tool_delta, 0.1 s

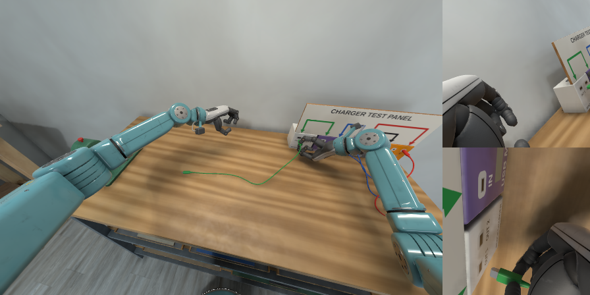R 316 407 461, -72 8 69, 1 99 -11, 0, tips 17 35 106, 19 54 108, 7 45 63. L 49 343 485, 60 80 10, -59 52 -61, 11, tips 17 -28 107, 18 -65 108, 6 -44 74. Base. Head 0 43. Camera 471, 0 68 73, 100 0 0

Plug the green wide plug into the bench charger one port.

R500500500500500500500t500504499i501495497m500500500 L500500500500500500501t500500500i500500500m499500500 B500500500
